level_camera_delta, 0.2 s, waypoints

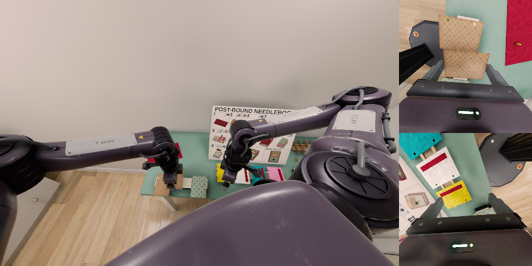R 130 601 221, 0 100 0, -41 0 -91, 110. L -115 614 221, 0 100 0, -1 0 100, 101. Base. Head -29 52. Camera 1484, 0 79 62, 100 0 0

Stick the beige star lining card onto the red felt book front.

R499501500500500500500 L460497540500489500495 B500500500 E501500
